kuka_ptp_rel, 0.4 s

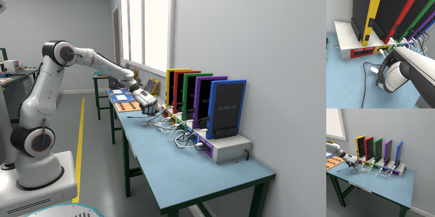R joints -30 20 95 -62 71 90, 659 202 40, 14 11 -98, 55 -83 -1, 0, tips 25 56 155, 27 74 157, 9 64 89, -15 61 80, -31 59 72. Torso joints 272. Base. Camera 187 -812 452, 47 83 -30, 88 -48 2

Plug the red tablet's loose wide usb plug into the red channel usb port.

PTP_REL {A1 -1.57, A2 8.86, A3 -13.58, A4 -2.06, A5 15.02, A6 6.22}
SET_thumb({thumb_x 0.3, thumb_y 5.1, thumb_z -2.0})
SET_index({index_x 0.6, index_y -5.1, index_z -3.0})
